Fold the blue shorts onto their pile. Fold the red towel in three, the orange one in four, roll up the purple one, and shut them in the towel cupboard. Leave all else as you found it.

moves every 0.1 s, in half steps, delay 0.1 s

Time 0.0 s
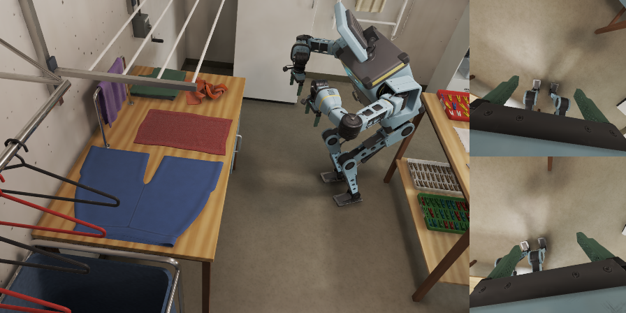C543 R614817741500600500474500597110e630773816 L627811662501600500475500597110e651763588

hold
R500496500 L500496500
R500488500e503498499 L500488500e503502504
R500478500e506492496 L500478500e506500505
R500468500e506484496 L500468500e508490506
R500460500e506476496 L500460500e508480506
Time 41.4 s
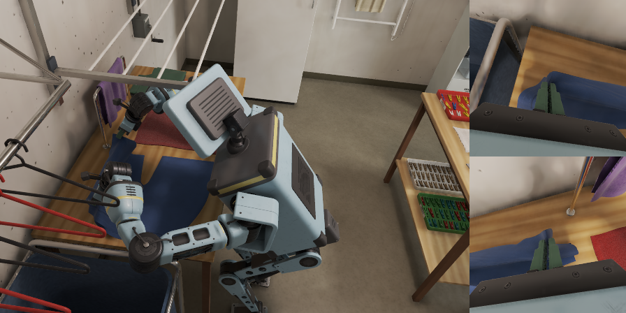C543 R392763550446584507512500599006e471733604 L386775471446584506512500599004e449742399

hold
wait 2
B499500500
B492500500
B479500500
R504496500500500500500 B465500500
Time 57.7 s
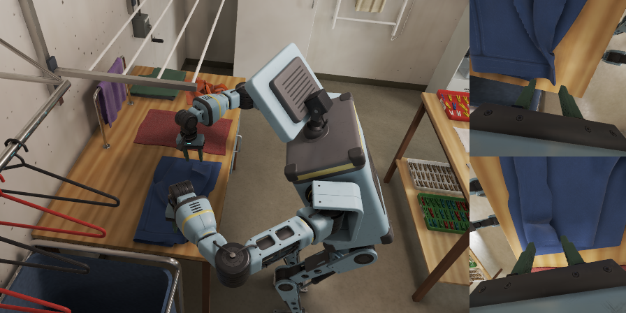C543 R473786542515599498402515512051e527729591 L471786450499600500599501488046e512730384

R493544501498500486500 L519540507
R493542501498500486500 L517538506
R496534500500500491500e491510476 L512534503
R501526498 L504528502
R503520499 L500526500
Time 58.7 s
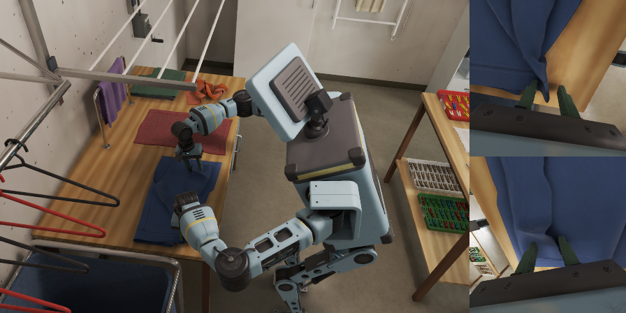C543 R475800542525597497404525511042e525736586 L475800451500600500599500488040e513737385

R512502499
R500502500500500500493 L500500500500500500493
R496502500
R494502499500500500490 L500500500500500500493
R493502501500500500490
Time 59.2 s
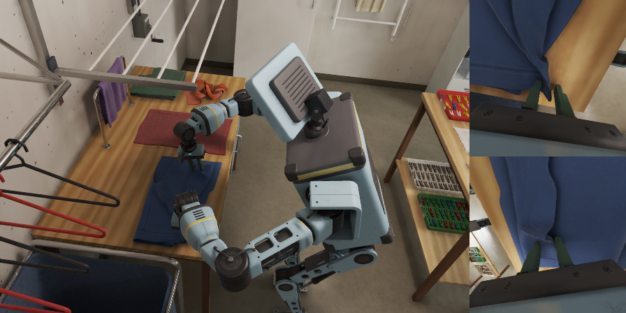C543 R477801542525597497404525511021e526736588 L475800451500600500599500488021e513737385

R495500502500500500495 L500500500500500500490
R496502500 L500500500500500500490
R494502499500500500495 L502500501500500500497
R494502499
R496500500500500500495 L500500500
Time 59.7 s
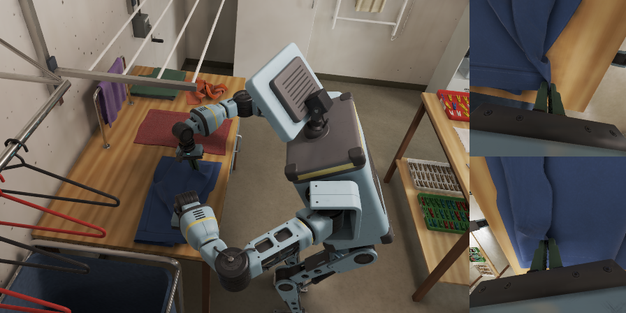C543 R475801542525597497404525511006e525737586 L475800451500600500599500488004e513737385

R495502502 L500500500500500500495
R495502502
hold
hold
hold
R501476503502500510500 L489480499501500503500
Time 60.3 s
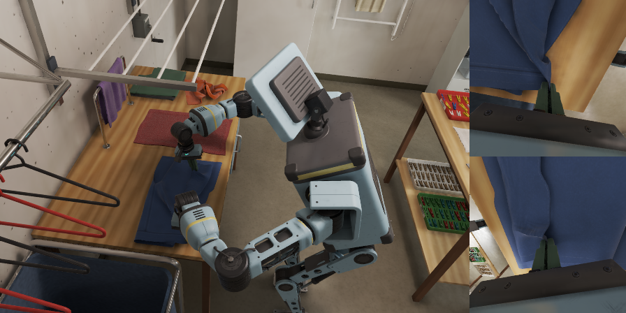C543 R474801542525597497404525511002e525737585 L475800451500600500599500488003e513737385

R503454504502500519500 L478462501500500504500
R502442505502500523500 L473454501501500507500e496474500
R505444504503500521500e515464538 L473458501501500507500e494474504
R503444504503500521500e517464535 L472456498500500509500
R500446504503500521500e517468530 L471456500500500509500
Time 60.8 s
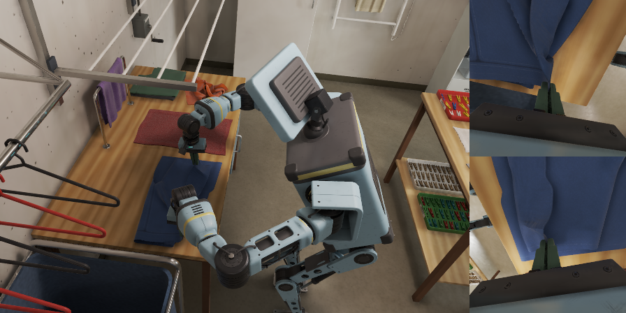C543 R475790543510600499401510512002e528730593 L470791452495600501599505488003e512732385

R489448508502500523500 L464460501501500507500
R480452510502500523500 L454466503501500507500
R473452511502502523500 L448470502500498509500
R471450511502500523500 L446470501500498509500
R473450511502500523500 L448468502502500510500
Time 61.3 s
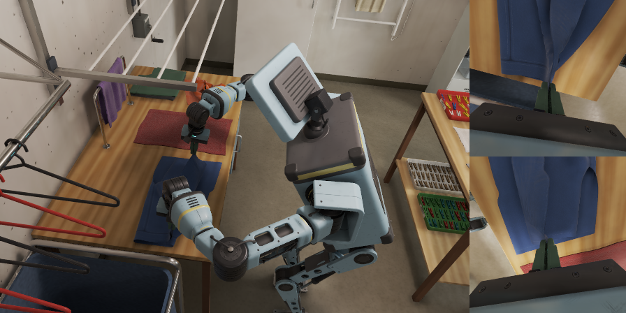C543 R471776545488599502401488512002e532723599 L459781452488599501599512488003e510728388

R473452510502500523500 L448468502502500510500
R473452510502500523500 L448468502500500509500
R471454511503500521500 L446470501500500509500
R462466511503500517500e499482497 L443478504501500507500
R451484510501500512500e491488487 L438490504501500507500
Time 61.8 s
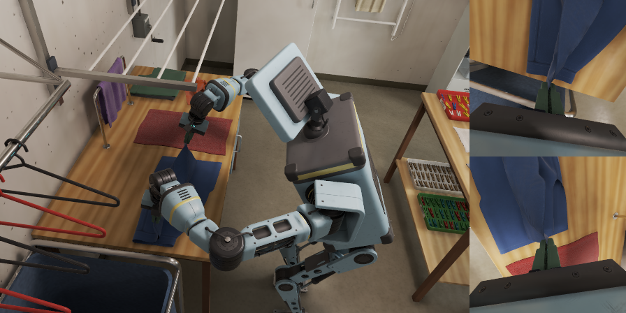C543 R463763548468595504406468511002e534718602 L445773453480598502597520489003e507724394

R445492509500500509500 L436494505
R445494509501500507500 L434494504500500504500
R446494508501500507500 L434494504499500506500
R450492507500500509500 L441494503499500506500
R469494505 L463496503500500504500
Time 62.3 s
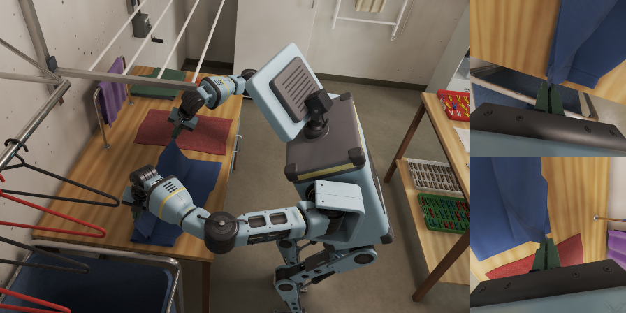C543 R449760551460592505409460511002e530717597 L427771454476597503596524489003e503723408

hold
hold
hold
R500500500
hold
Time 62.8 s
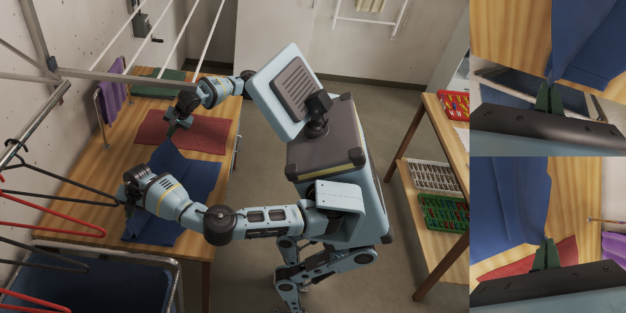C543 R445760551458591505410458511002e529717595 L423770455474597503596526488003e502723412

hold
L500500500
hold
hold
hold
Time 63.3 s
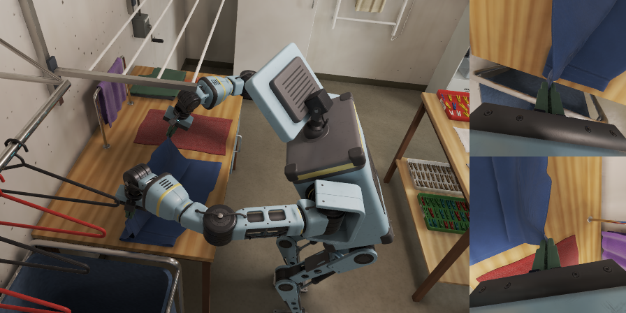C543 R445760551458591505410458511002e529717595 L422770455475597503596526489003e502723412

hold
hold
hold
R490484502502500514500 L494490499501500512500e503492479
R480470504504500529500 L488482501503500526500
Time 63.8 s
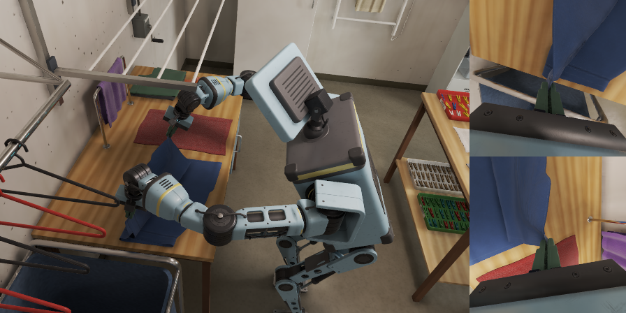C543 R445760551458591505410458511002e529717595 L422770455475597503596526489003e502723412

R478462505503502535500 L489478499503500530500
R479462503503502537500e513494519 L489478499503500530500
R478462505505500536500e512492517 L487478500504500529500
R478464505505500536500e514494518 L488476501504500529500
R479460503503500535500e509504513 L488476501503502530500
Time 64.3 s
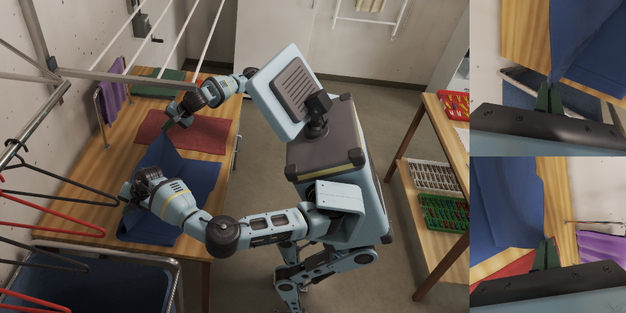C543 R439750552433574509426433509002e533716600 L419765455451587505587549490003e505722401

R479462503503500535500e509508513 L487478500503502530500
R471466506503500535500 L475484501503500530500
R463468507503500535500 L461488504504500533500
R461472508505500536500 L454492503503500535500
R461476508504500533500 L454494503503500535500
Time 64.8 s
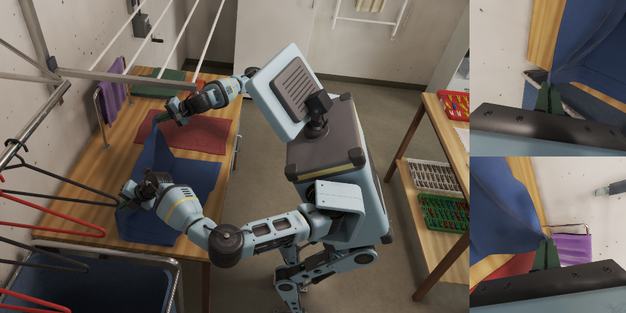C543 R432741553413549510452413506002e534718603 L413760455429570509569572492003e507724395

R473488505501500521500 L463506504501500525500
R483502503 L470522503500500513500
R488508501 L472530502501500507500
R490512502 L475530501501500507500
R495508502502502501500 L484520501
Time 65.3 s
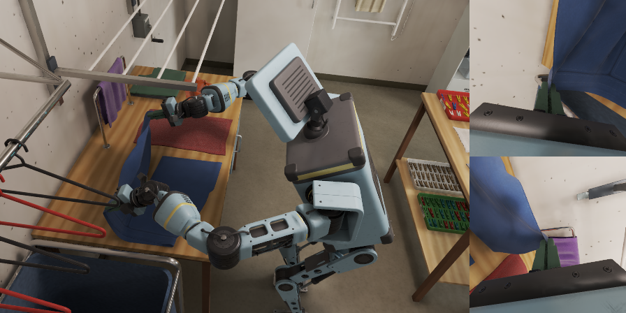C543 R425738555407535511466406504002e533721601 L403763456417555510554584493003e506730398

hold
hold
hold
R500500500
hold
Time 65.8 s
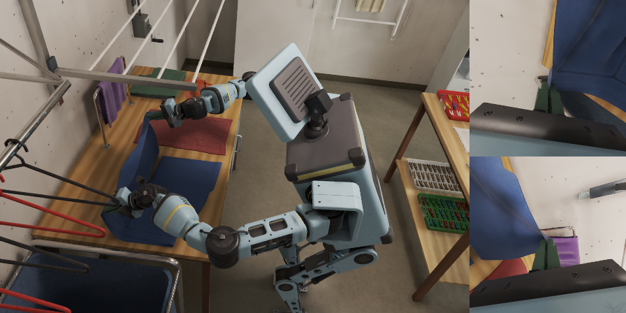C543 R425740555407534512466406504002e533722601 L401766457416553510553585494003e506732400

hold
hold
hold
hold
hold
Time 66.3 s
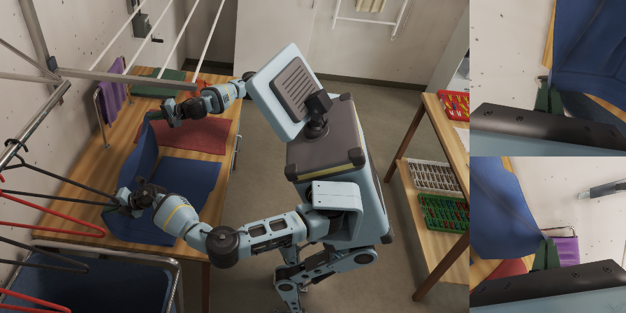C543 R425740555407534512466406504002e533722601 L401766457416553510553585494003e506732400

hold
R521500499 L526494497e509494476
R538498498498498499500 L552488493e517490455
R547498498 L563486492502500501500e519490451
R547498498 L562488494e519494456
